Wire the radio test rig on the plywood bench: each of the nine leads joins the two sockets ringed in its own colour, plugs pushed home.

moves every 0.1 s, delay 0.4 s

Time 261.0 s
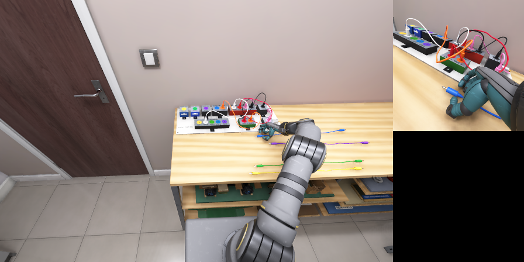C547 R589658392450586492484500599016t514518591i515557592m505536562e576587314

Rt501504500i501495500
Rt500504500i500495500
Rt500504500i501495500
Rt500500499i500498499
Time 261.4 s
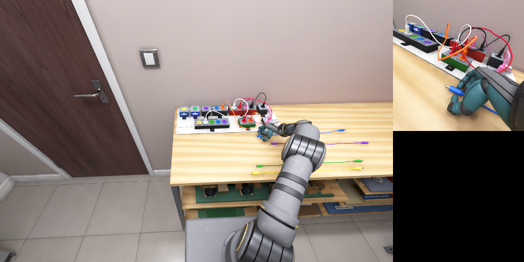C547 R588660391450586492484500599009t514522591i515551592m505536562e575587314

Rt500503498i501496497m500500499
Rt500505497i501494496m500500497
Rt500503499i500497498
R500498500t500502499i500498499m500500497
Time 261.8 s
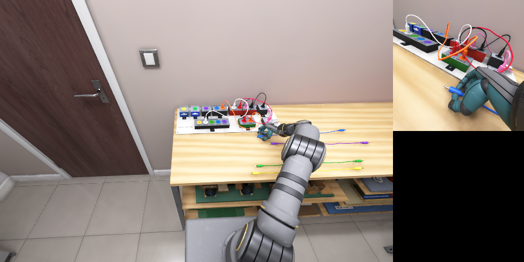C547 R585662387450586492484500599003t515526591i515547593m505536562e572589309

R500491499m500500497e495495501
R500481498500499500500
R499470493500495500500m500500497
R498463486500491500500
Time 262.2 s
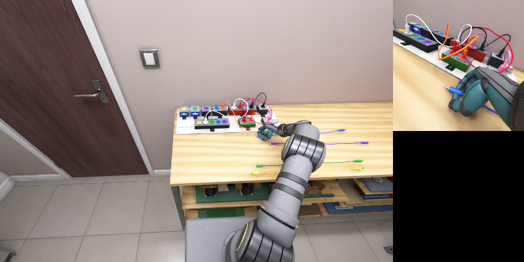C547 R588660391450586492484500599002t515526590i516546591m505536560e575587314

R497458471500484500500
R497457458500481500500
R500461451500490500500i501497498m500501499
R503468452500504500500t500502499i501496498
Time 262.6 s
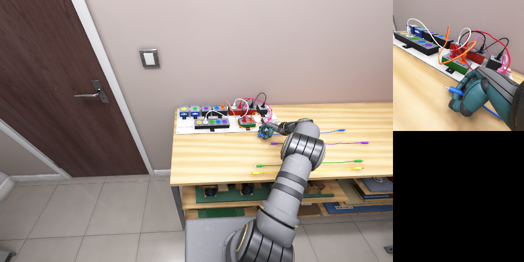C547 R588654390451586491482500598002t515526590i516546592m505536556e573583313

R505478462499514500500t500503498i501495497m500501499
R506487473499516500500t500504498m500501499
R504494486499512500500t500505498i501494497m500500499
R502498494t500502499i500496498m500500499
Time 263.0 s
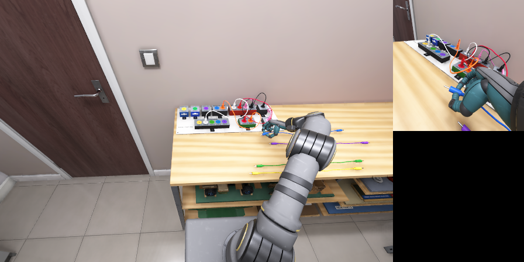C547 R582645381453587484467500594003t515526590i516546592m505537555e568578310

Rt500501500i500498499
Rm500500501
hold
hold
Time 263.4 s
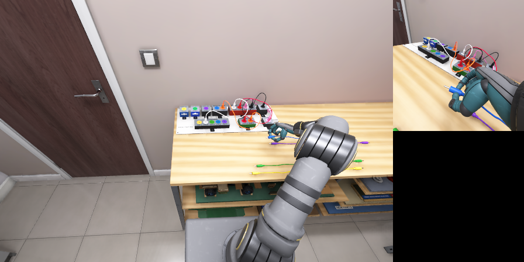C547 R586640366451587491481500598003t515527590i516546591m505538554e566567295

R500500500t501503499i501495498
B502503500
B509512500
B516522500
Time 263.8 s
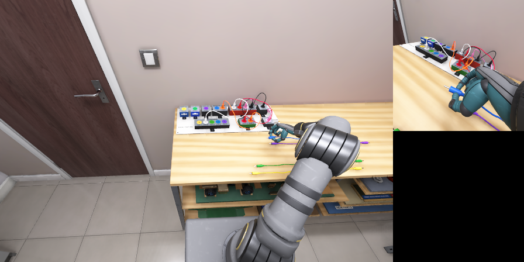C547 R586640365451587492484500599003t515526590i516547592m505538554e566566295

R497500502500500500500 B518524500
B512517500
hold
hold
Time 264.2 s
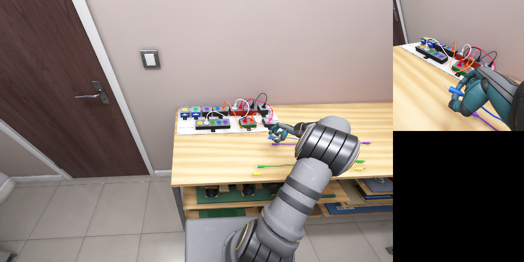C546 R587637371450586492484500599003t515526590i516546592m505538554e567564300

hold
hold
hold
hold
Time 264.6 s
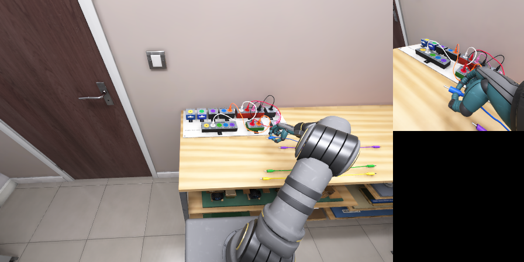C547 R588638371451587492484500599003t515526590i516546592m505538554e568564300

R499499501
R492496506501499498500
R483492512503499494500
R468485523505497489500
R455479532508496483500
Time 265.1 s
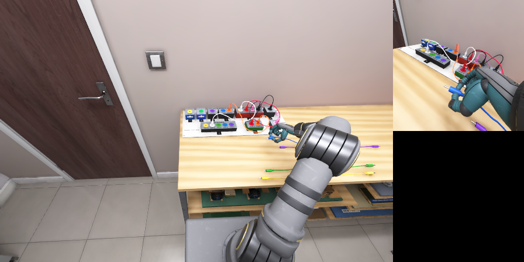C547 R587638372450587492484500599003t515526590i516546592m505538554e567564301

R446475538511495477500
R443473540514494471500
R446475537516493468500
R452478533516492466500
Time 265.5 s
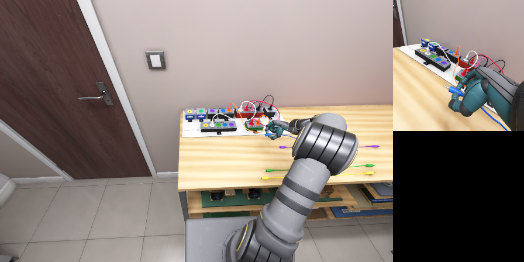C547 R581635376456590494482498598003t515526590i516546592m505538554e564562301

R458482529516492466500
R463485525516492466500
R466489522517492466500
R469492520517492466500
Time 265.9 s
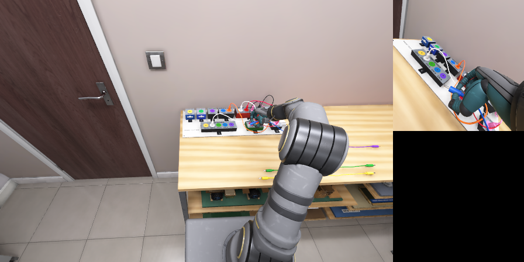C547 R566628388485599505474491596003t515526590i516546592m505538554e552555297

R471497518517492466500
R472500517517492466500
R472504515517492466500
R473508514517492466500
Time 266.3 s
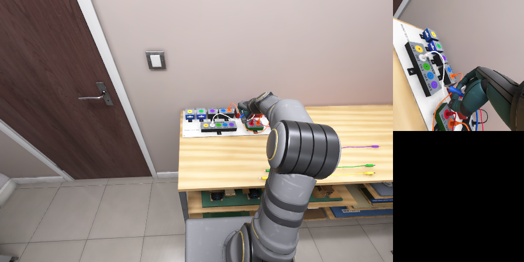C547 R555624396520596522462486591003t515526590i516546592m505538554e544552293

R475516514516493467500t500504498
R478526514515493469500
R484535513511495476500
R490540512508496484500t500504499
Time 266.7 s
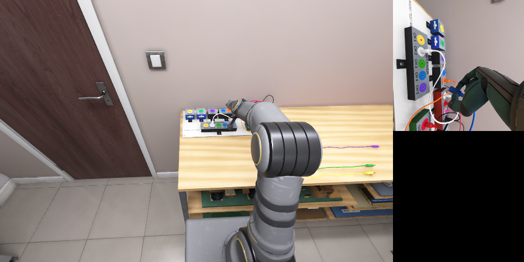C547 R547624402549577541449487585003t515526590i516546592m505538554e537552292

R496539510505498491500
R499534507
R501523504
hold
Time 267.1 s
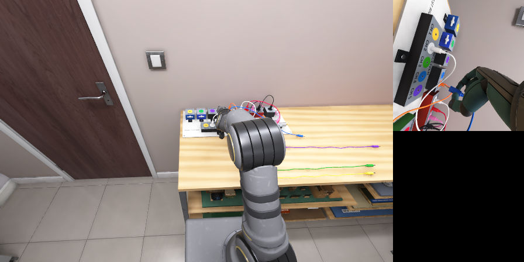C547 R541632407566550555440492579003t515526590i516546592m505538554e527558301

R501505501
hold
hold
hold
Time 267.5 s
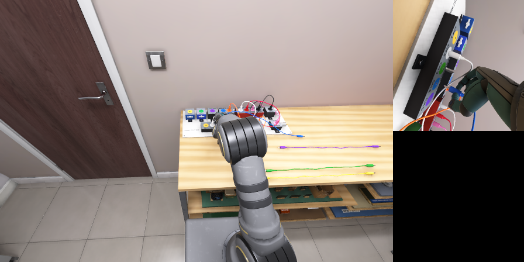C547 R541641409568547557439493579003t515526591i516546592m505538554e525563306

hold
R501503500499500498500
R502507500498500496500
R502509500498500496500
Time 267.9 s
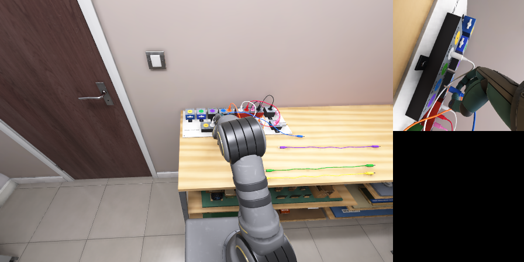C547 R541641409568547557439493579003t515526591i516546592m505538554e525563307

R501509500
R501507500
R501506500500500499500
R501505500
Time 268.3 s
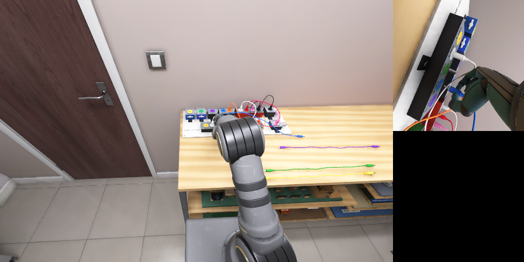C547 R541642409569546557439495579003t515526591i516546592m505538554e524564307

hold
hold
Ri501495498
Rt501506498i501494498
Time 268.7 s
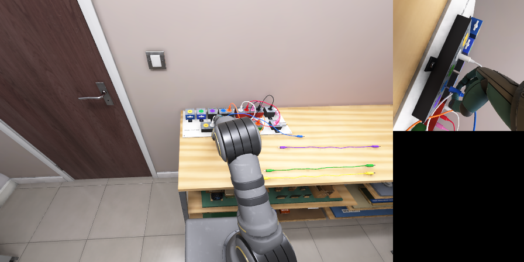C547 R541645409570545556438497579003t515526591i516546592m505538554e524565308

Ri501493497m500500499
Rt501509496i501491495
Rt502516492i503485490m500499500
R501501500t503523485i504479482m500500501
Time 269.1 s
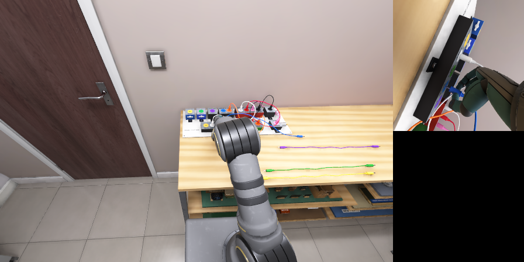C547 R541645409570545556438497579003t514526591i516546592m505538554e523566309

R501503499t504523485i503478479m500501500
R501505500t504522486i504478481m500501499
R500507500t504519490i504481486m500500498
R500509500t504516491i504483487
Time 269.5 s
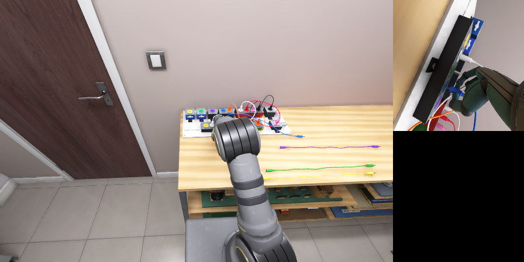C547 R541645409570545556438497579001t514527590i517545593m505537554e523566309

R501509500t504519489i504481485m500500499
R501510500t505521487i505480483
R501510500t505523485i506478480
Ri506477479
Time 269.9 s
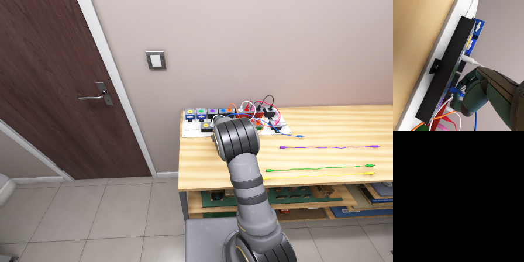C547 R541647409570544556439497579001t513528590i516545593m505538553e523566309

hold
hold
hold
hold
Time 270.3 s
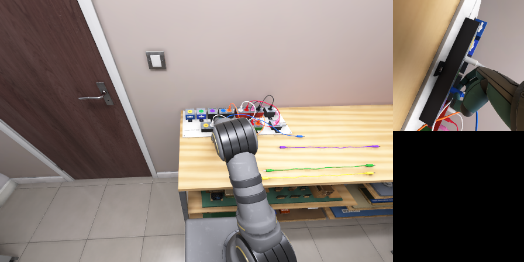C547 R541648409570544556439496579001t513528590i516545593m505538552e523568311

hold
R500500500t503513494i503487491
R499495498t500500499i500499500
R493485494t500499500i500501500
R488474490t500498500i500501500
R484458486t500498500i500502499
R488448486499500501500t500496500i499506499m500499502
R511444490497501506500t500492500i499512499m500499506
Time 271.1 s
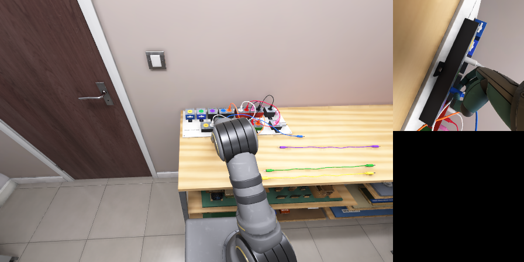C547 R541648409570545556439497579002t513527590i515546593m505538552e523567310

R539446496494502511500t500488501i498518499m500499507
R566457500492504515500t500489500m500499506
R583470503491506516500t500494500i499508500m500500505
R591482501491510514500t500499500
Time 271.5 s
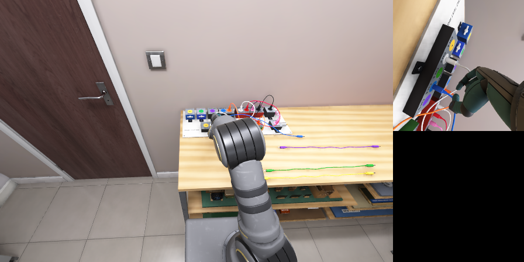C547 R537633404569546556438497579009t513523590i515552592m505537554e524558300

R595490499491513513500
R595494496492516511500i500499500
R596498493492519510500
R594504490494522509500
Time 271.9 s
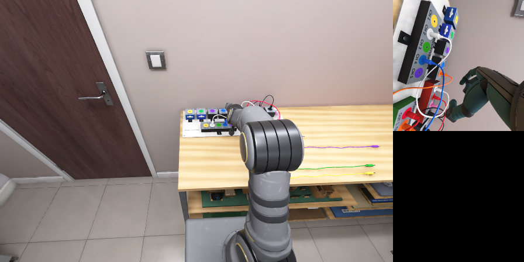C547 R555623405564559549442494581026t513513591i513566592m505536561e533553295

R592512488495525508500
R588524486496525506500
R584535484497525505500
R578545483497524503500
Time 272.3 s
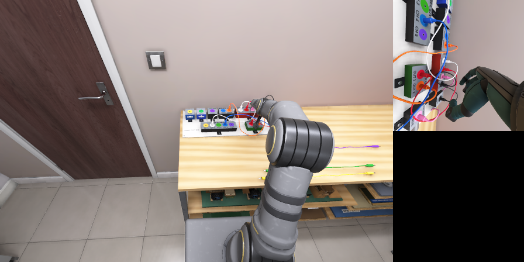C547 R584622403563571533457496590025t513514591i513565592m505537562e546554297

R572551484498523503500
R561551486499519502500
R549548489499514501500
R535540493
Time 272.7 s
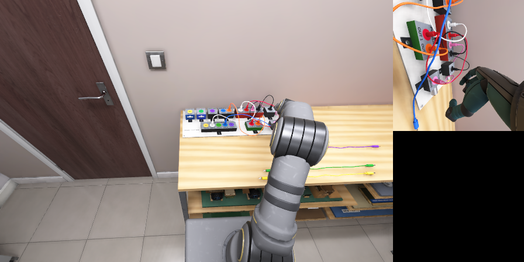C547 R611630398563576512483498599025t513514591i513565592m505537562e552560304

R524532496500505500500
R513520498
hold
hold
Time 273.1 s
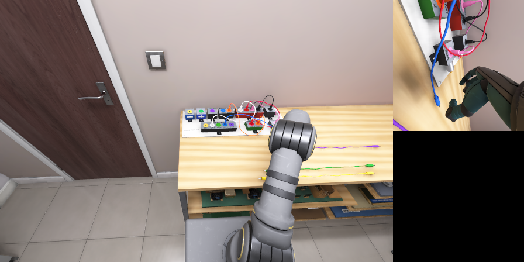C547 R631647394562578498504500600025t513514591i513565592m505537562e559573314

R500501500
hold
hold
hold
